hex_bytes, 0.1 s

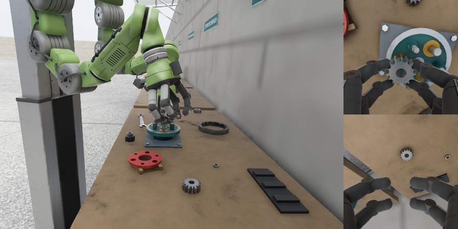R 20 151 511, 36 91 -21, 48 1 88, 26, tips 19 -21 130, 18 21 130, -18 21 130, -18 -21 131. L -15 239 831, 0 100 0, -17 0 99, 32, tips 19 24 146, 18 -24 146, -18 -19 146, -18 20 146. Base. Camera 346, 1 26 97, 100 -5 0

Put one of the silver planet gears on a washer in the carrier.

800800800800800800CAB8008008008008008008008008008008008008037FD81C800800800DC3800800800800800800800800800800800800800800800
